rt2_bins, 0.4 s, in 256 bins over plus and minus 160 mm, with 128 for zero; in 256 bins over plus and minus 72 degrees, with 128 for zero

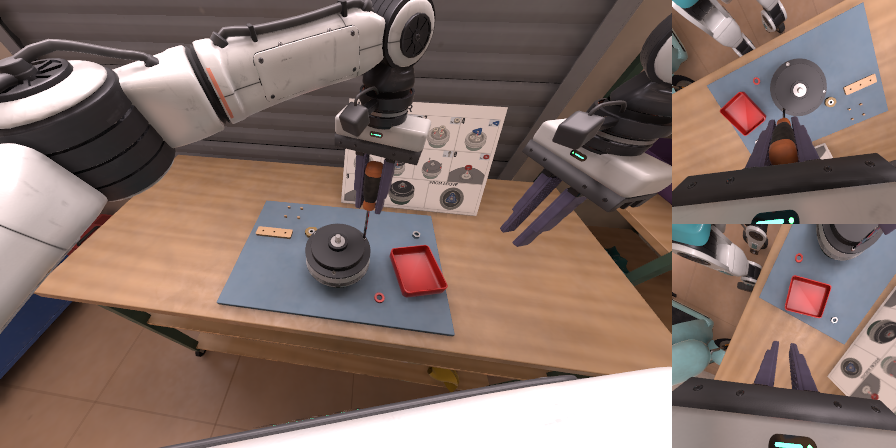R 342 -353 210, 0 1 -100, 100 7 0, 20. L 453 -122 205, 0 0 -100, 54 84 0, 29. Base. Head -8 49. Camera 147 -11 509, 65 -9 -75, -14 -99 0

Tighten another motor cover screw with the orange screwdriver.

0 128 128 128 128 128 128 215 128 128 131 128 128 161 255 128 128 128 128 128
